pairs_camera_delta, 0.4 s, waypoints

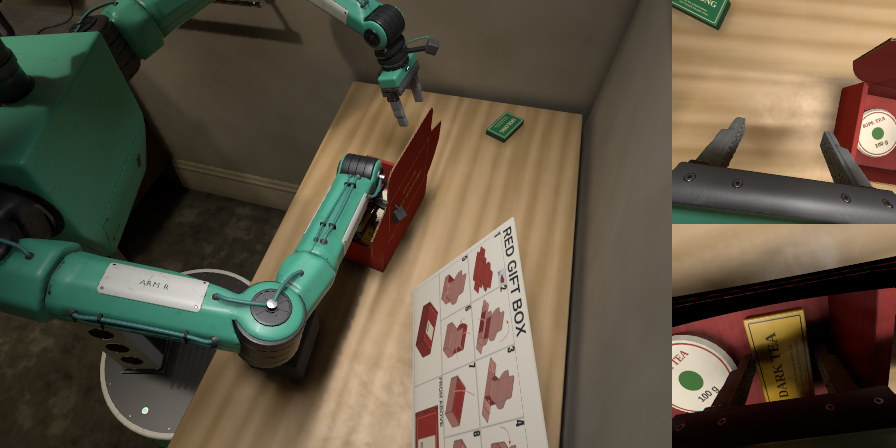R 65 28 1085, 9 61 79, -46 73 -51, 66. L 179 -276 1130, 38 67 63, -46 73 -50, 85. Base. Camera 905, -8 -60 -80

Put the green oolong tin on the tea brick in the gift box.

R: position x=-16 y=-48 z=-76 rotation rx=-0.9 ry=+1.1 rz=-0.7 grip=-11 | L: position x=+58 y=-5 z=+19 rotation rx=-2.7 ry=-18.1 rz=-23.8 | base forward=+0 left=+0 turn_left=+0.0
